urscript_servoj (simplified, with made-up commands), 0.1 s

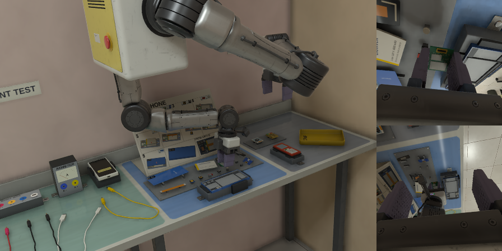R joints 56 12 -71 86 56 -97 66, 509 3 293, 0 0 -100, 0 -100 0, 94. L joints -3 -1 -28 91 1 -96 28, 309 60 61, -14 0 -99, 0 -100 0, 31. Torso joints 587. Camera -379 -1037 721, 42 83 -36, 87 -48 -10
right: servoj([0.9780, 0.2131, -1.2455, 1.5030, 0.9779, -1.6869, 1.1576])
right: rq_move(0)
left: servoj([-0.0581, -0.0154, -0.4881, 1.5966, 0.0261, -1.6710, 0.4938])
left: rq_move(172)
set_torso([0.587])

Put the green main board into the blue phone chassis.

right: servoj([0.9779, 0.2132, -1.2459, 1.5036, 0.9771, -1.6867, 1.1582])
left: servoj([-0.1575, -0.0370, -0.5617, 1.6656, -0.0615, -1.6263, 0.5587])
left: rq_move(185)
